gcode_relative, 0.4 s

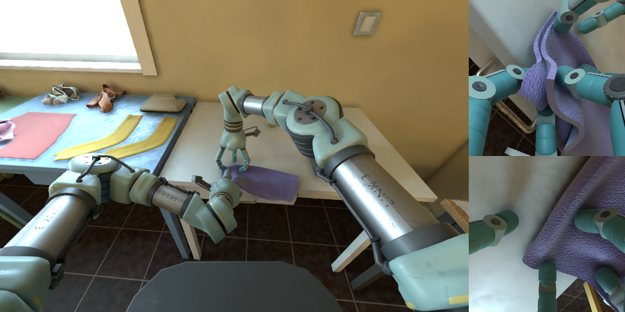R 608 4 821, -10 1 -99, -99 10 10, 55, tips 0 -36 146, 31 18 147, -30 18 146. L 526 19 817, 86 -9 -50, 50 -5 86, 9, tips 0 15 145, 9 -6 143, -10 -7 144. Base. Head 0 41. Camera 111 1 1304, 75 0 -66, 0 -100 0

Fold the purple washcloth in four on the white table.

T1 G91 G1 X6.9 Y-0.8 Z0.0 A0.0 B0.0 C0.0 S55.4
T1 M100 (middle) -0.6 -0.7 0.9
T2 G91 G1 X6.5 Y-0.6 Z2.6 A0.0 B0.0 C0.0 S0.0
